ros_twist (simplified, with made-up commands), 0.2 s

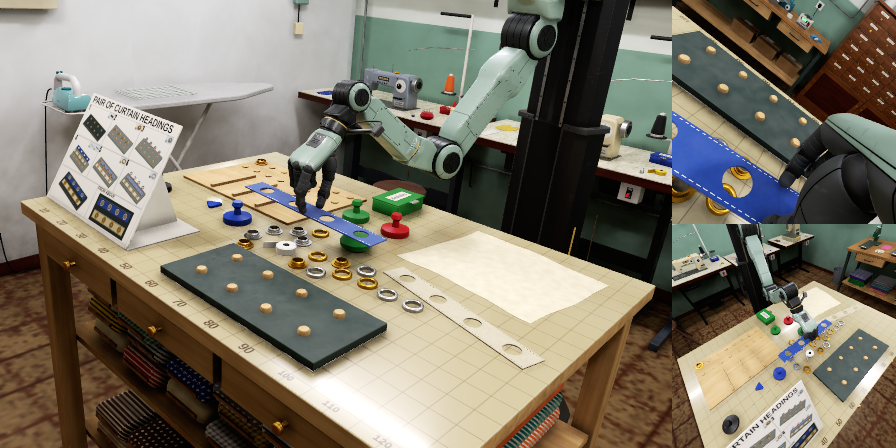R 747 88 115, 0 -1 -100, 95 30 0, 19, tips 19 33 149, 21 88 150, 8 54 76, -14 52 68. Base. Camera 1356 1239 595, -47 -80 -37, -87 48 7

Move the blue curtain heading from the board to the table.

twist: {linear: {x: -0.011, y: 0.241, z: 0.000}, angular: {x: 0.03, y: 0.01, z: -0.01}}
gripper: {position: 0.003}
thumb: {thumb_x: 0.000, thumb_y: 0.000, thumb_z: 0.000}
index: {index_x: 0.000, index_y: 0.000, index_z: 0.000}
middle: {middle_x: 0.000, middle_y: 0.000, middle_z: 0.000}
ring: {ring_x: 0.000, ring_y: 0.000, ring_z: 0.000}
cmd_vel: {linear: {x: 0.000, y: 0.000}, angular: {z: 0.00}}
